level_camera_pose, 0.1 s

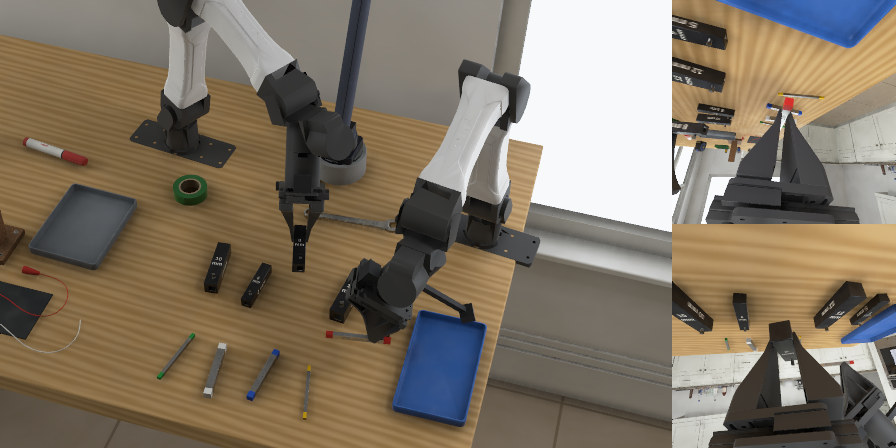R -31 1359 1285, -3 81 -58, 100 3 0, 21. L 90 1347 1065, -54 84 0, -12 -8 -99, 7. Camera 1444, 2 72 69, 100 -2 0
R492840571497581442600503500021 L522837516446584500488492401007

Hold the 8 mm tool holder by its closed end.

R490839568504581441599504513011 L523836517446584503479491403000
